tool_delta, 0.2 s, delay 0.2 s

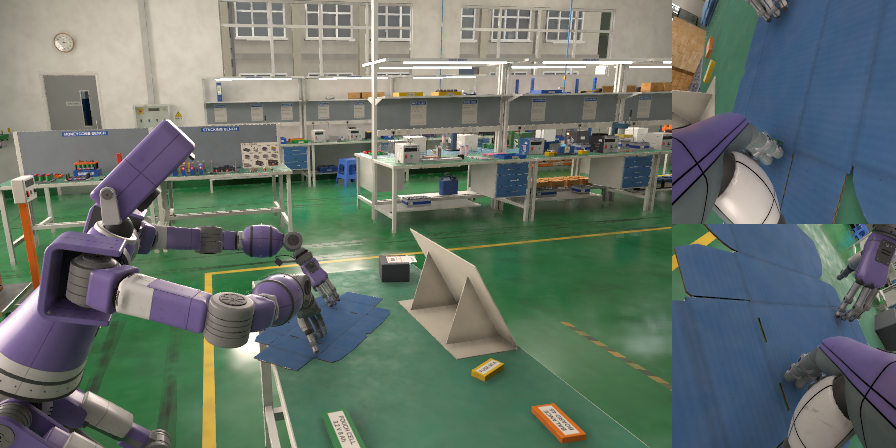R -71 667 1280, 32 94 -11, -3 12 99, 96, tips 15 -12 123, 21 105 124, 4 106 125, -13 107 122. L -59 668 1627, 33 89 31, -49 -12 86, 96, tips 15 12 123, 20 -105 124, 4 -106 125, -13 -107 122. Base. Camera 691, 0 24 97, 100 2 0

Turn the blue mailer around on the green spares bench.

R523491501502505497500t500500500i505492502r500500500 L478458512503498510500t500500500i502500500 B500500500
